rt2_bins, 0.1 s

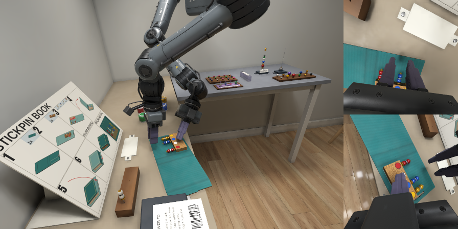R 414 192 36, 68 20 -70, 67 -54 50, 0. L 510 148 55, 13 -2 -99, -29 -96 -2, 26. Base. Camera 748 651 453, -49 -73 -48, -80 59 -8

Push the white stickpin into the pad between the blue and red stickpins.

0 128 128 128 128 128 128 255 140 141 130 122 101 132 183 128 128 128
